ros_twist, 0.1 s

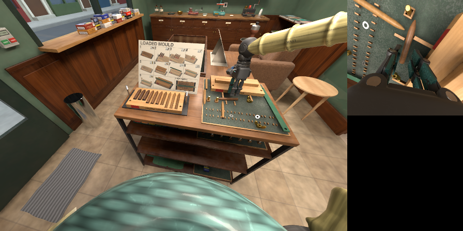R 747 -275 69, -17 -2 -98, 98 9 -18, 28. Camera 128 10 493, 66 9 -74, 13 -99 0

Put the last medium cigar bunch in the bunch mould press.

twist: {linear: {x: -0.012, y: -0.005, z: -0.115}, angular: {x: 0.10, y: -0.08, z: -0.01}}
gripper: {position: 0.027}
